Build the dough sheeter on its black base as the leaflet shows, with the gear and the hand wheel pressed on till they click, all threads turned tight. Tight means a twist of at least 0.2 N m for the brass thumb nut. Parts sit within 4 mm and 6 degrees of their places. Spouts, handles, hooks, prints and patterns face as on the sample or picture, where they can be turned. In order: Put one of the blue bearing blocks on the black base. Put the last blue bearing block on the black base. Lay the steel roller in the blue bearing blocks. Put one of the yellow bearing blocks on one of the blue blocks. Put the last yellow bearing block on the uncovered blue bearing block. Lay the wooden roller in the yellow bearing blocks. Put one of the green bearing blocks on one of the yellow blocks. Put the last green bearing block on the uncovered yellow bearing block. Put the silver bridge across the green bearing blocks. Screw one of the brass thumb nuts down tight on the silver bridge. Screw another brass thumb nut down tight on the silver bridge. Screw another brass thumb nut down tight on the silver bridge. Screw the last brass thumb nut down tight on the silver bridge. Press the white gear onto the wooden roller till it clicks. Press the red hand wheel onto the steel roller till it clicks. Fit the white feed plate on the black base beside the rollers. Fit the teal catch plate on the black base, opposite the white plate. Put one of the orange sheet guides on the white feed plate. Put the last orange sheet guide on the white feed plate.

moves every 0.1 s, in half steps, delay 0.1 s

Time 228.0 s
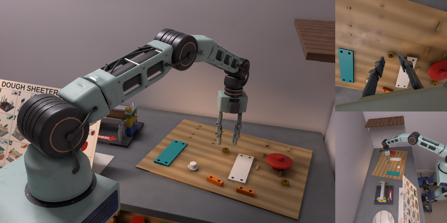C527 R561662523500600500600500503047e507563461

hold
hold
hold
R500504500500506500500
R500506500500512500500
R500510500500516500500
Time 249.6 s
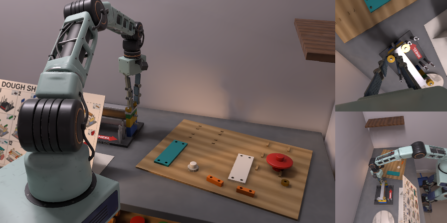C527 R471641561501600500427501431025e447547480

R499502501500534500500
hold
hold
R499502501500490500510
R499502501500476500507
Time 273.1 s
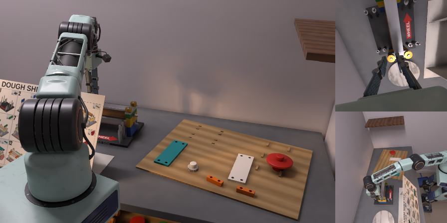C527 R428641573501600501499501400031e439562486

R500500500500398500500
R500500500500396500500
R500500500500398500500
R500500500500398500500
R500500500500396500500
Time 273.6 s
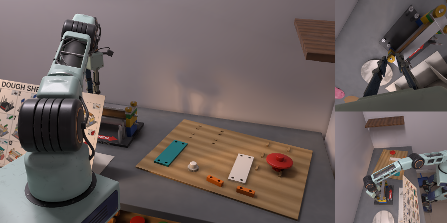C527 R428641573501600501576500434031e440563486

R500500500500396500500
R500500500500396500500
R500500500500396500500
R501500499500398500500
R501500499500396500500
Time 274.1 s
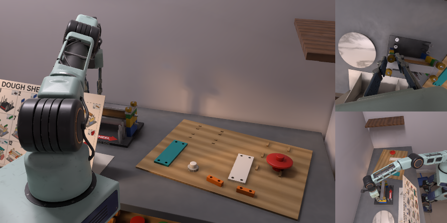C527 R428641573500600501594499535031e442563486

R500502500500396500500
R500500500501398499500
R500500500501398499500
R500498500500396500500e511510502
R500500500500396500500
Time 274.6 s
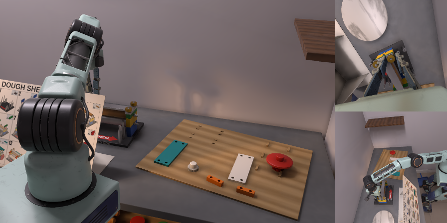C527 R428641573501600501522499597031e444565486

R501500501500400500500
R500500500500398500500
R500502500500396500500
R500502500500396500500
R500500500500398500500
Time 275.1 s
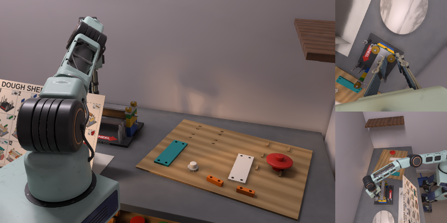C527 R428641573501600501433500574031e445566487

R500500500500416500500
R500498500500440500469
R500500500500476500500
R500500500500510500500
R500500500500542500500
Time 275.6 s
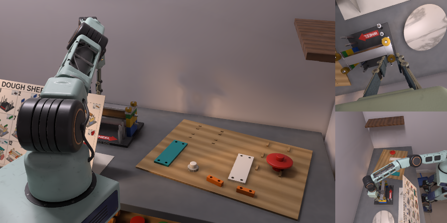C527 R428641573501600500405501530031e445566487

R500500500500564500500
R501500501501582499500
R501500501501594499500
R501500501500602500500
R501500501500604500500
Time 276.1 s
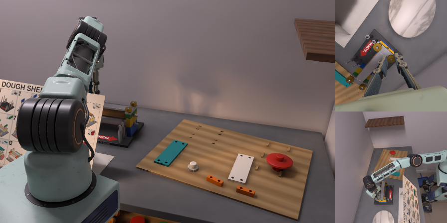C527 R428641573501600501439500579025e445565487

R501500501500604500500
R501500501500604500500
R501500501500604500500
R501500501500602500500
R500500500500602500500
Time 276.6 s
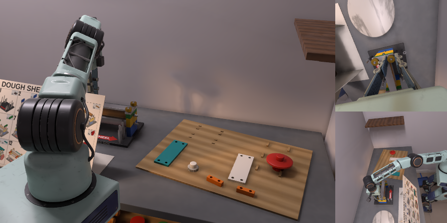C527 R428641573501600501532499595025e443564486

R500500500500604500500
R500500500500604500500
R500500500499602501500
R500500500499602501500
R500500500500604500500e501502501
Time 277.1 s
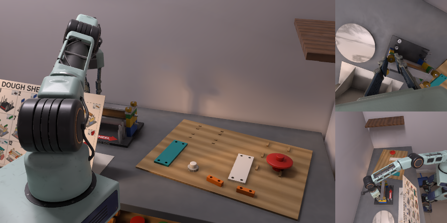C527 R428641573501600501596499527025e441563486

R500500500500602500500
R500500500500604500500
R500500500500602500500
R500500500500604500500
R500500500500604500500
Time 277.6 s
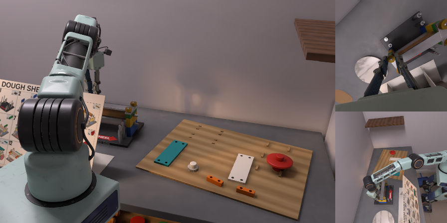C527 R428641573501600501570500429025e440563486

R500500500500604500500
R499500501500602500500
R499500501500602500500
R499500501500604500500
R499500501500600500500
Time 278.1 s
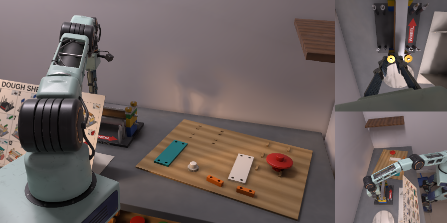C527 R428641573501600501480501402025e438564486

R499500501500582500500
R499500501500562500500
R499498501500534500500
R499498501501512501500
hold
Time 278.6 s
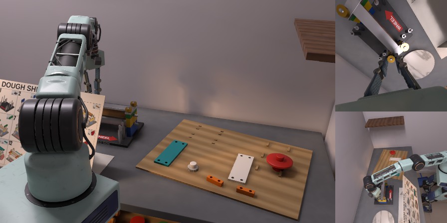C527 R428641573501600500430501429025e437563486

hold
R499498501500490500510
R499498501500478500507
R499500501500458500500
R501502499500438500500
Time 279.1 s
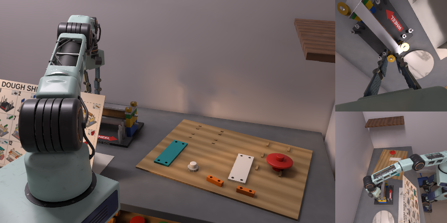C527 R428641573501600501436501424032e437563486

R501502499500416500500
R501500499500404500500
R500500500500400500500
R500500500500398500500
R500500500500398500500
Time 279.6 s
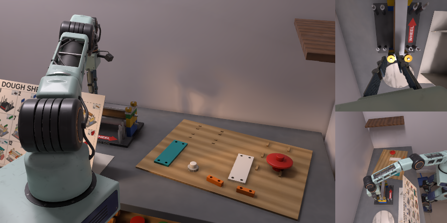C527 R428641573501600501517501402032e439563486

R500500500500396500500
R500500500500396500500
R500500500500398500500
R500500500500396500500
R500500500500396500500
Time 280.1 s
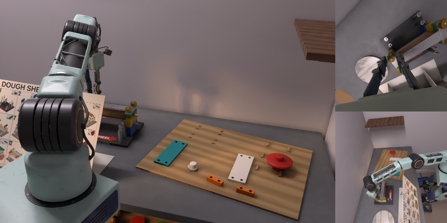C527 R428641573501600501587500450032e440563486

R501500499500398500500
R500500500500398500500
R500500500500398500500
R500500500500398500500
R500500500500396500500
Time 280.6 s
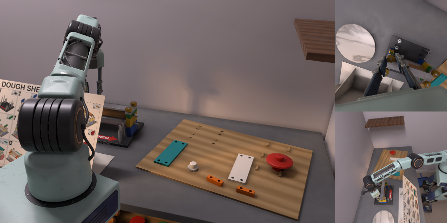C527 R428641573501600501590499544032e442564486

R500500500500398500500
R500500500500396500500
R500500500500396500500
R503500500501396499500e514502502
R501500501500396500500
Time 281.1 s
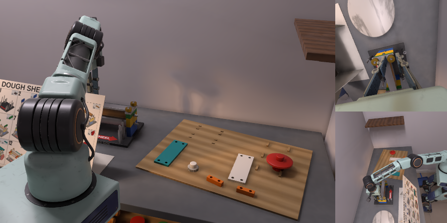C527 R428641573501600501514499599032e443565487

R500500500500398500500
R499502499500398500500
R500498500501396501500
R500500500501400501500
R500500500500416500500
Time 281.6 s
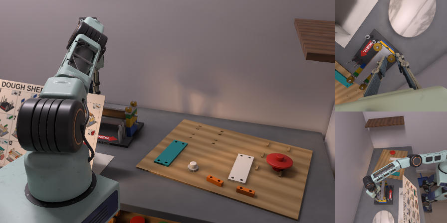C527 R428641573501600501420500560032e446565487

R500500500500440500468
R500500500500476500500
R500500500500510500500
R501500501500542500500
R500500500500564500500
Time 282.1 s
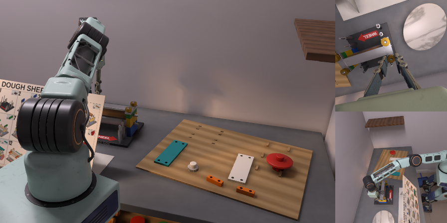C527 R428641573501600501407500536025e446566487

R500500500500584500500
R500498500500598500500
R500498500499602499500
R501498501499602499500
R501498501500604500500
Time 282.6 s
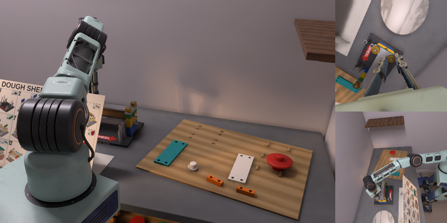C527 R428641573501600501455499590025e445565487

R500498500500606500500
R500498500500604500500
R500498500500602500500
R500498500500602500500
R500498500500602500500
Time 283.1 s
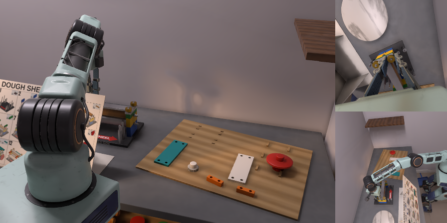C527 R428641573501600501550498587025e443563486

R500498500499602501500
R500498500499604501500
R500498500500606500500
R500498500500602500500
R500498500500602500500e500504503
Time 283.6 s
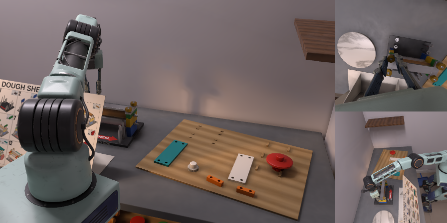C527 R428641573501600501600499498025e441563486

R500498500500604500500
R500498500500602500500
R500498500500604500500
R500498500500602500500
R500498500500604500500
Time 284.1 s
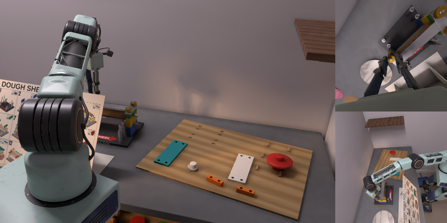C527 R428641573501600501563500422025e440563486

R500498500500604500500
R500498500500604500500
R499498501500602500500
R499498501500600500500
R499498501500584500500
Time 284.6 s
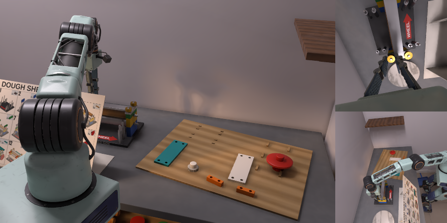C527 R428641573501600501471501404025e438564486

R499498501500562500500
R499498501500534500500
hold
hold
R499498501501490501510
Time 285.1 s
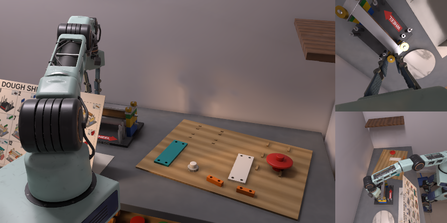C527 R428641573501600500430501429025e437564486

R499498501501476501507
R499498501500456500500
R501502499500438500500
R501504499500414500500
R501500499500398500500
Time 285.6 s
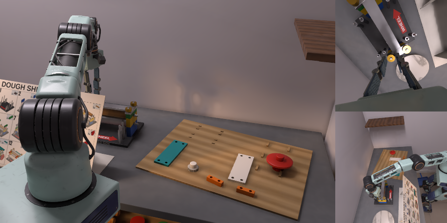C527 R428641573501600501461501408032e438563486

R499500499500390500500
R500500500500388500500
R501500501500390500500
R501502501500392500500
R500502497500390500500
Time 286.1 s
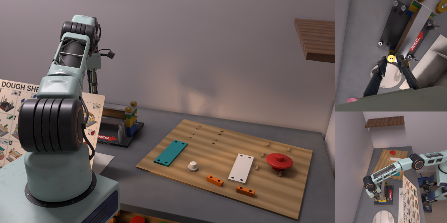C527 R428641573501600501550500414032e439564486

R500500497500388500500
R500498500500388500500
R500500500500390500500
R500500500500390500500
R501498501501390499500
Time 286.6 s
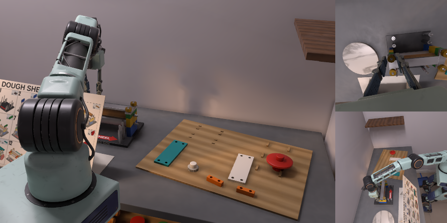C527 R428641573501600501599499511032e441564486

R500500500500392500500
R499500499500390500500
R501502499500388500500
R500500500500392500500
R501500501500390500500e511506500
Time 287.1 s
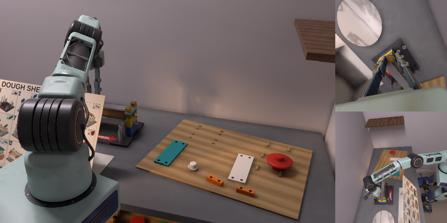C527 R428641573501600501541499591032e443564486

R501500501500392500500
R500500500500390500500
R499500499500392500500
R500500500500412500500
R501500501500438500468
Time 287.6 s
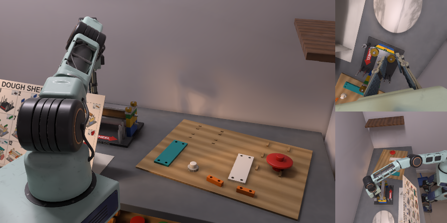C527 R428641573501600501446500584032e444566487

R500500500500476500500
R500500500500510500500
R501500499500540500500
R500500500500562500500
R500500500500584500500
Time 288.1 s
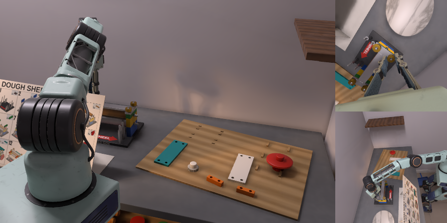C527 R428641573501600501447500585025e444566487

R500500500500596500500
R500500500500602500500
R500500500500602500500
R500500500500604500500
R500500500500604500500
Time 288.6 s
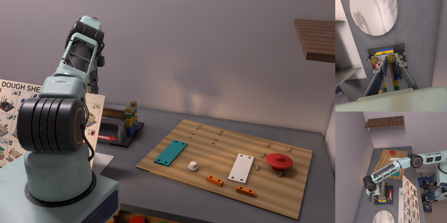C527 R428641573501600501526499597025e443564486

R500500500500604500500
R500500500500606500500
R500500500500604500500
R500500500500604500500e500504503
R499500501500604500500
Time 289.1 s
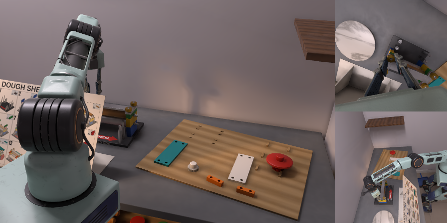C527 R428641573501600501597499523025e442563486

R500500500500604500500
R500500500500604500500
R500500500500602500500
R500500500500602500500
R500500500500602500500
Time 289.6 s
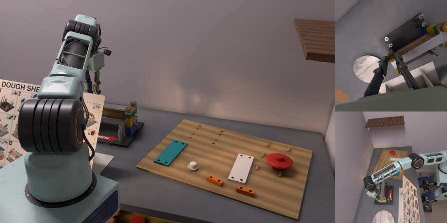C527 R428641573501600501579500439025e441563486

R500500500500604500500
R500500500500600500500
R500500500500584500500
R501500501500566500500
R500500500500552500500
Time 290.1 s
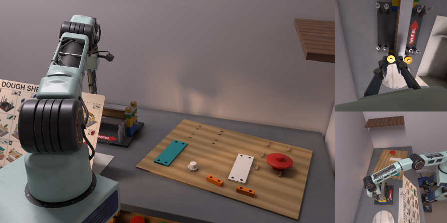C527 R428641573501600501496501400024e438563486

R500500500500542500500
R499500501500524500500
R500500500500510500500
hold
hold
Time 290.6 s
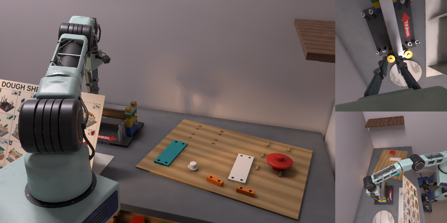C527 R428641573501600501473501404024e438564486

R500500500500504500510
R500500500500502500509
hold
hold
hold
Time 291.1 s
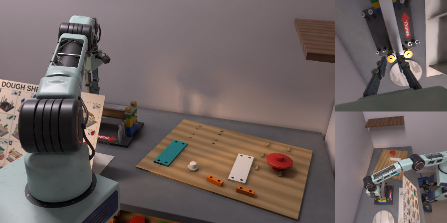C527 R428641573501600501472501404034e438564486

hold
R500476500
R503452497
R522438482
R546440466500500497500
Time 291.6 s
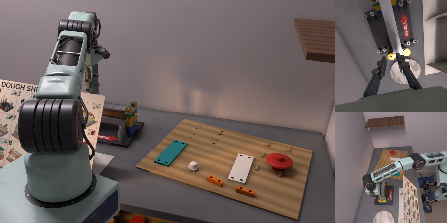C527 R428635572501600501472501404034e438561485

R568456448498500496500
R580478435498500496503
R587492431498498496500e546412450
R585500432497498494504e544432456
R584508433
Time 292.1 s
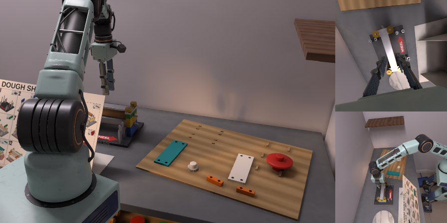C527 R449627556505600501473502404038e448535474

R584512433497500494500
R588512432497498494500
R584512433497498494500
R584514433497500494503
R587514433497500494500
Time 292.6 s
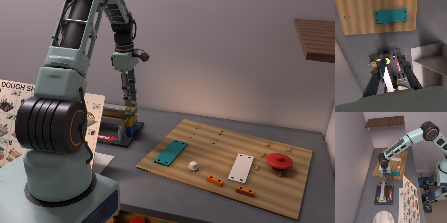C527 R474631536510600499474501403041e458520461

R587514433497498494500
R585516435497498494500
R585516435
R585518432498500496503
R585520432497498494500
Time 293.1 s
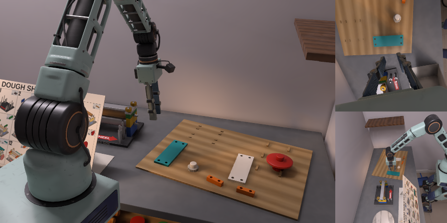C527 R498635517514599497475501403044e466515453

R584524433497498494500e532496481
R584530436497500494500e535502483
R581538436500500494500e534506490
R573550442498498496500e534514499
R566560447497500494503e537522510
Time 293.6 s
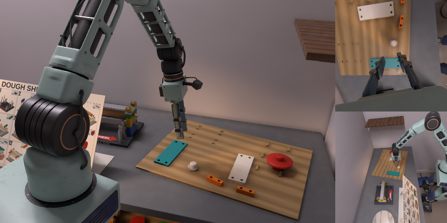C527 R518644501518598496476501403044e473515449

R547562464498500496500e530528517
R525558479
R510544493
R503526500
R500512500
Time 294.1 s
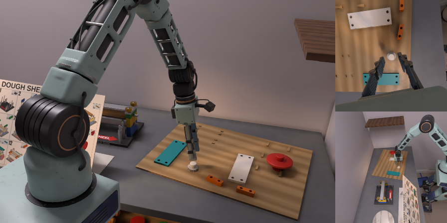C527 R527658494520598495477500403047e480522453

hold
hold
hold
hold
R499516501
R499532501500502500500
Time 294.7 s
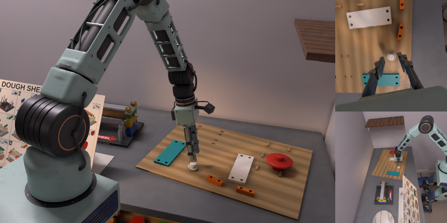C527 R527659494520598495477500403047e481523454

R499540501
R500536500
R501528499
R500516500
hold
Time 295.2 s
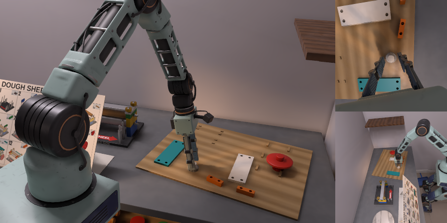C527 R527668495520598495476500403047e482528459

R500502500
hold
R500500500500500500460
R500500500500500500460
R500500500500500500460
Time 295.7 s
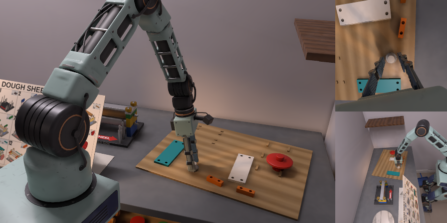C527 R527669495520598495476500403039e482529459

R500500500500500500461
hold
hold
hold
hold
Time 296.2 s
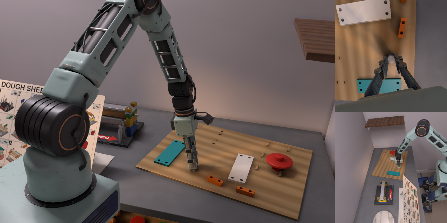C527 R527669495520598495476500403022e482529459

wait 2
R499476501
R496450507502498507500
R483434527508492524500
R473430549514484541500
R467442565522480553500
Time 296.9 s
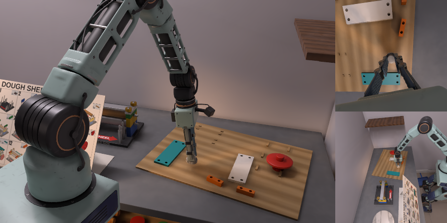C527 R524658499510600499480501402022e489523449

R461458573526478560500
R461476573532476560500
R461484573533478558500
R461490573536480558500
R463494575537482557500e585630489
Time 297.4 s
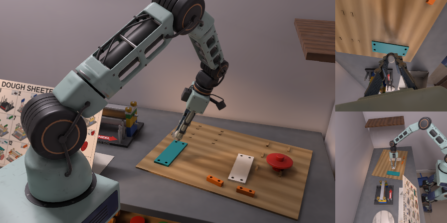C527 R514649518457588519496519402022e514542440

R461498573542484555500e568642498
R463498572543486554500e546652513
R461500573543488554500
R464504568543490551500
R468510558538494544500
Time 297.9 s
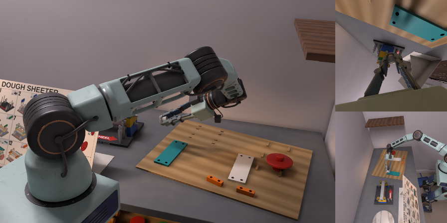C527 R505648535421551533495548413022e524574443

R475512548531498537500
R477518531522498526500
R481528515510500512500
R478522509504500504500
R471516511
